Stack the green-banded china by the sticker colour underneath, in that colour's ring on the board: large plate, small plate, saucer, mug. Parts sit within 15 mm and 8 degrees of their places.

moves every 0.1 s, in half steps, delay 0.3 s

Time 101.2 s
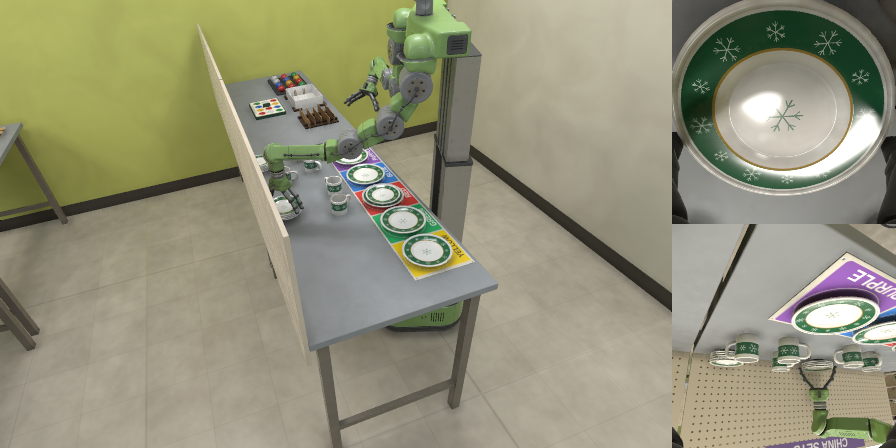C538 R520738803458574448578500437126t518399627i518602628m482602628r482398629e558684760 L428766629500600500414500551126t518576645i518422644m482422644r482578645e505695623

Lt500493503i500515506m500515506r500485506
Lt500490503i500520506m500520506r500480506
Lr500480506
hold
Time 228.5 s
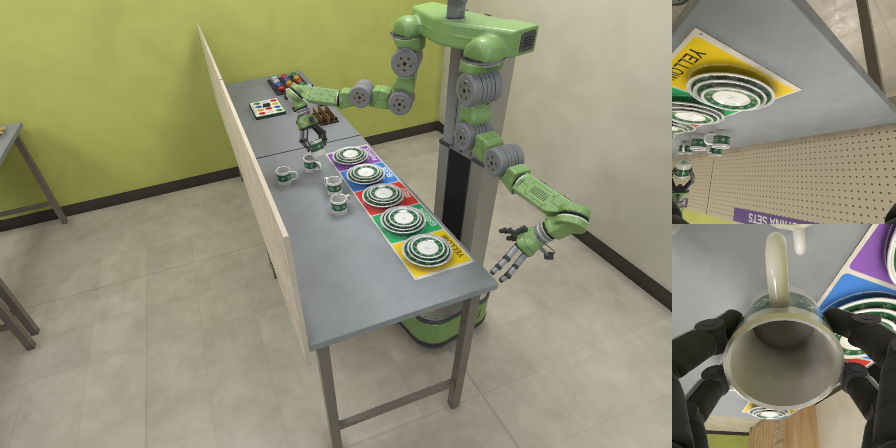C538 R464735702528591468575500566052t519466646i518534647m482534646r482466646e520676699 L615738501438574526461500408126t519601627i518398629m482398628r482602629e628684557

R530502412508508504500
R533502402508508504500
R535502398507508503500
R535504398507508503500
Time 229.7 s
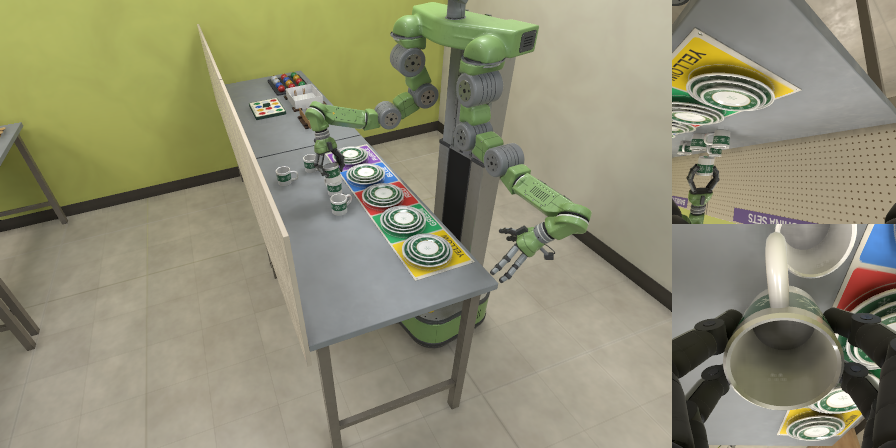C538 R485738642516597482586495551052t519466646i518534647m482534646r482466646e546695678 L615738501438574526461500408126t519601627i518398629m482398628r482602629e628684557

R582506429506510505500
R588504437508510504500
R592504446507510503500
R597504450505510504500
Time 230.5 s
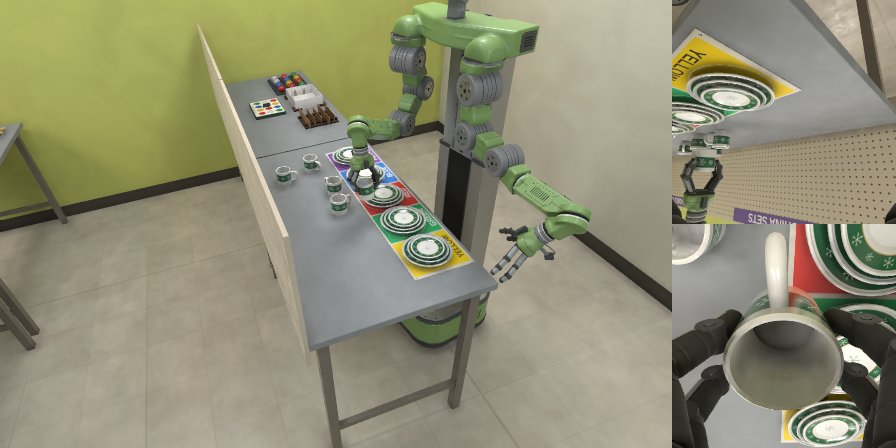C538 R521741613506600492593497537052t519466646i518534646m482533646r482466646e560703678 L615738501438574526461500408126t519601627i518398629m482398628r482602629e628684557

R596508456506510505500i501476494m501478495r501523494e508494480 Le502502499
R585524461505508504500i501476494m501478495r501523494e508502480
R571542469504506502500i501476494m501478495r501523494e508514480
R546554482i501476494m501478495r501523494
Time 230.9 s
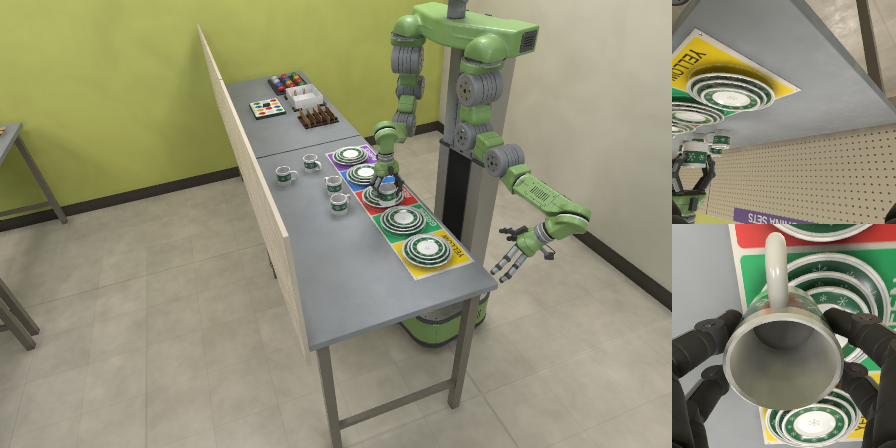C538 R543743603501600498595500530052t519466646i518534646m482533646r482466646e562704675 L615738501438574526461500408126t519601627i518398629m482398628r482602629e628684557

R521554492500502500500i501476494m501478495r501523494
R504546499499502498500i501476494m501478495r501523494
R498532501t499511498i501482496m501483496r501518496
R498516501t500504499i500494499m500494499r500506499
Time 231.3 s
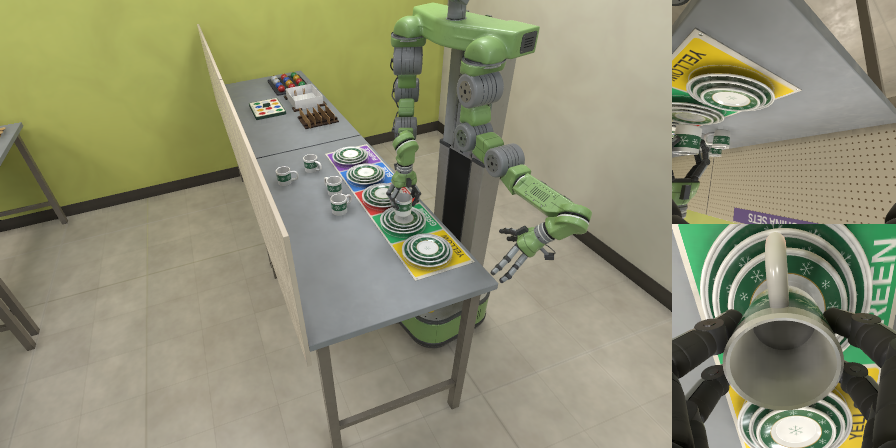C538 R553752598499600501596501527052t519466646i518534646m482533646r482466646e563707672 L616738501438574526461500408126t519601627i518398629m482398628r482602629e628684557

Rt500499500i500501500m500501500r500499500
Rt500499500i500501500m500501500r500499500
Rt500499500i500501500m500502500r500499500
Rt500498500i500502500m500502500r500498500
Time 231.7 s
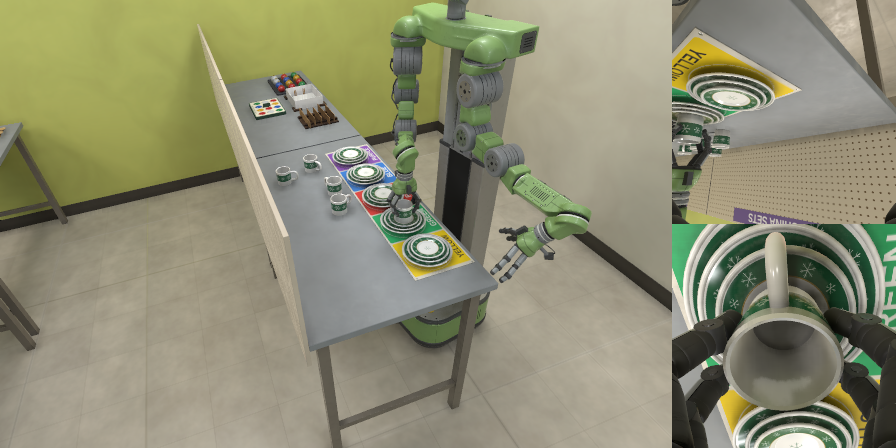C538 R553758597500600500596500527055t519464646i518535646m482535646r482465646e563710673 L615738501438574526461500408126t519601627i518398629m482398628r482602629e628684557

Rt500495500i500506500m500506500r500494500
Rt500489500i500512500m500511500r500488500
Rm500510500
Rr500494500
Rm500503500
hold
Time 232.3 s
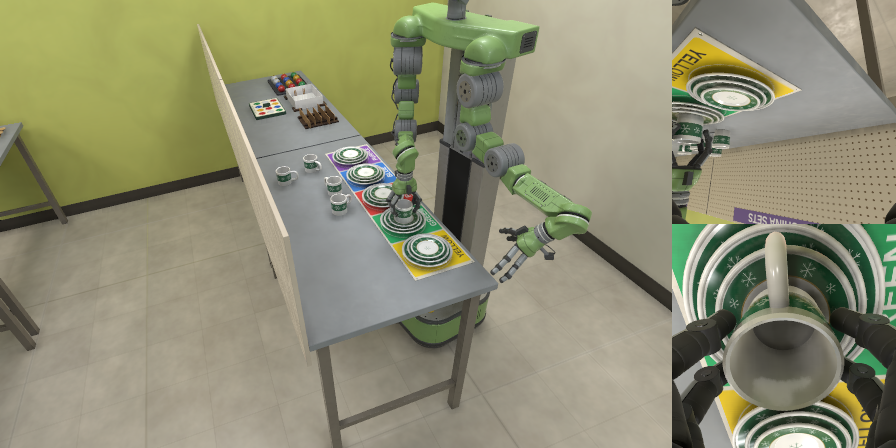C538 R553758597500600500596500527068t519458647i518542647m482541647r482458647e563710673 L615738501438574526461500408126t519601627i518398629m482398628r482602629e628684557

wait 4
R498500504
hold
hold
hold
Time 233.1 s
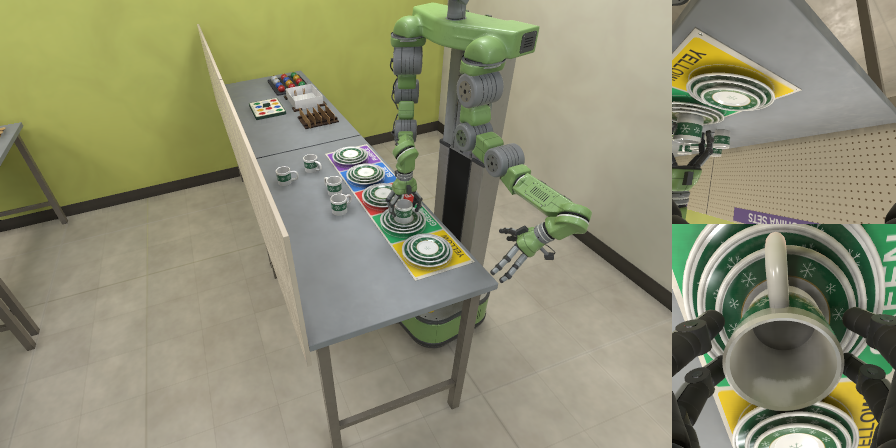C538 R553758598500600500596500527080t519452646i518548646m482548647r482453647e563710673 L616738501438574526461500408126t519601627i518398629m482398628r482602629e628684557

R501474502
R498446504
R485428513500506500500
R467424526500514500500t500499500i500501500m500501500r500498500
R441446545500524500500
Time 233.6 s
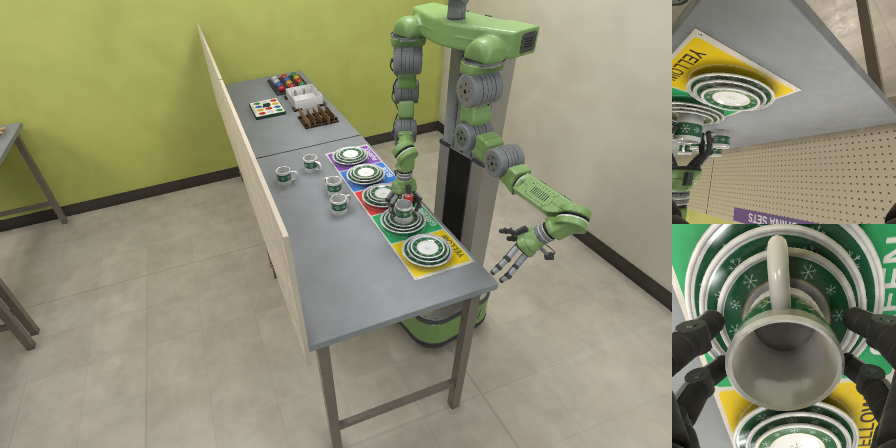C538 R553756598500600500596500527080t519452646i518548646m482548647r482453647e563709673 L615738501438574526461500408126t519601627i518398629m482398628r482602629e628684557

R417478559501532502500r500499500
R406498568503536500500m500501500
R406504568503536500500
R406506568501536502500
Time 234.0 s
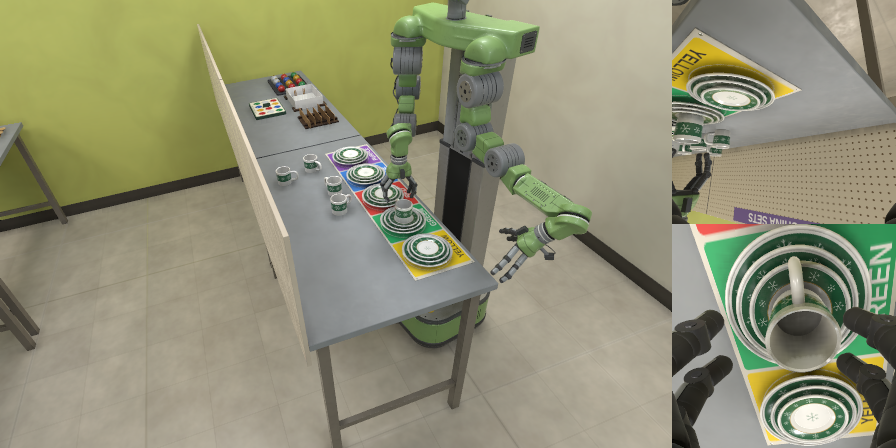C538 R546742603500600499599500517081t519451646i518549647m482548647r482451647e563703675 L616738501438574526461500408126t519601627i518398629m482398628r482602629e628684557

R406508568501536502500
R406508568501536502500
R406506568501538502500
R404506569501538502500
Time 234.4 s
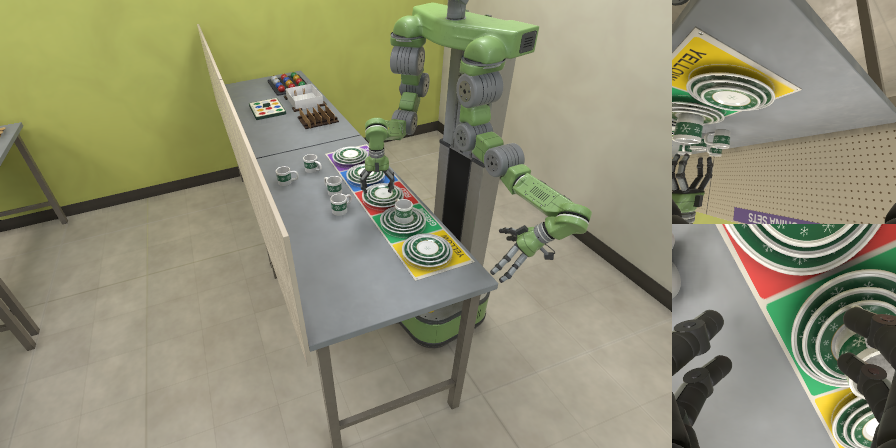C538 R526742617501600500600499491081t519451646i518549647m482549647r482451647e563703681 L615738501438574526461500408126t519601627i518398629m482398628r482602629e628684557

R404508569501536502500
R406508568501536502500
R406506568501536502500
R407506569501538502500
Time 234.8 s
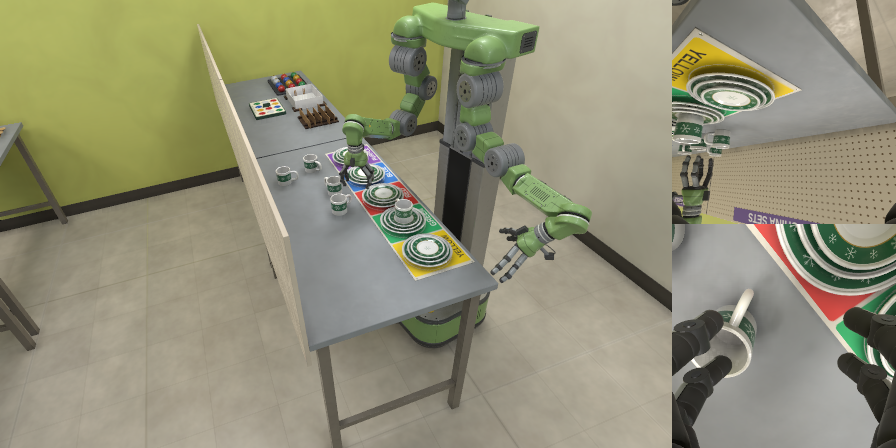C538 R506743631501600499593499464081t519451646i518549647m482549647r482451647e560704680 L616738501438574526461500408126t519601627i518398629m482398628r482602629e628684557

R405506570502538503500
R404508569502536503500
R404506569501536502500
R406506568501536502500
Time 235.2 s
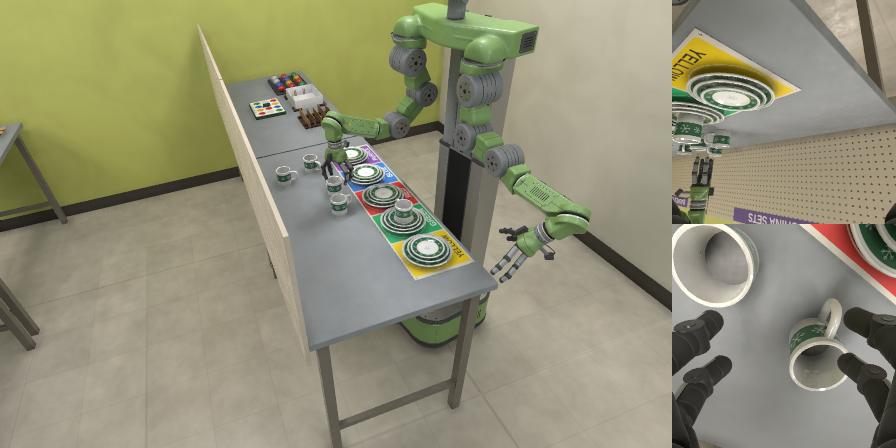C538 R486745645501600499580499441081t519451646i518549647m482549647r482451647e552704678 L615738501438574526461500408126t519601627i518398629m482398628r482602629e628684557

R406506568501538502500
R407506569500538503500
R405506570500536503500
R405506570501536502500
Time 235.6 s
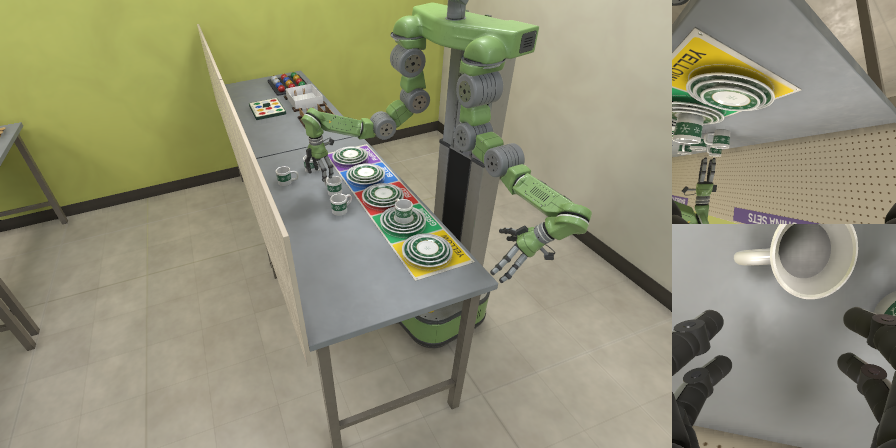C538 R466746659501600500562499421081t519451646i518549647m482549647r482451647e537704678 L615738501438574526461500408126t519601627i518398629m482398628r482602629e628684557

R406504568501538502500
R407504566500536503500e422452522
R409504565501534504500e423444523
R420504557501532504500
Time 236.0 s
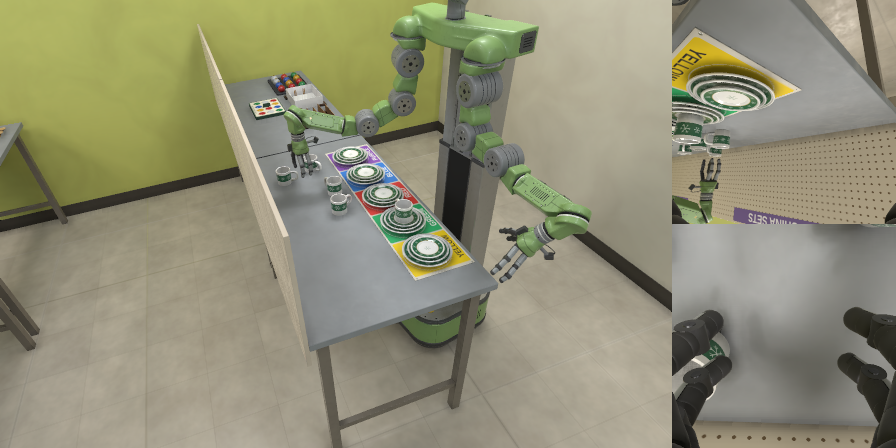C538 R446748674501600500538499408081t519451646i518549647m482549647r482451647e520700681 L615738501438574526461500408126t519601627i518398629m482398628r482602629e628684557

R438504547501526502500
R464498528500514503500
hold
R501500502501502502500
